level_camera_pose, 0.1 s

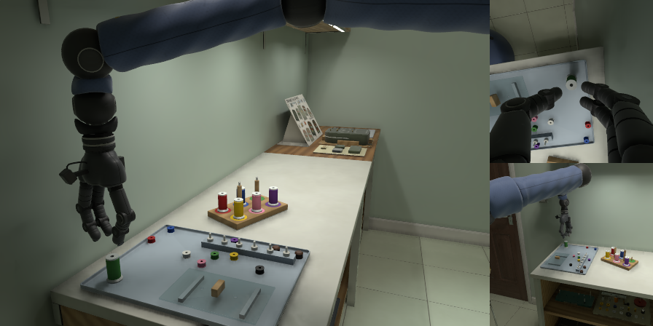R -286 333 696, 0 100 0, -82 0 57, 33, tips 0 -28 177, 15 27 178, -15 27 178. Base. Camera 450, 0 26 97, 100 1 0
R429583424500600500418500557033t500500500i500500500m500500500 B500500500

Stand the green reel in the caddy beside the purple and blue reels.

R429584424500600500418500557033m500499500
